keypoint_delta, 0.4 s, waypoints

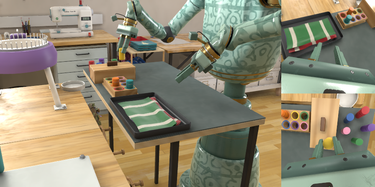R -92 296 1380, -30 93 -23, -62 0 79, 29. L 143 304 970, -69 71 16, 24 1 97, 39. Base. Camera 427, 0 35 94, 100 -1 0

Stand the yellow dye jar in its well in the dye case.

R494501338475500515500500520 L500500500 B500500500
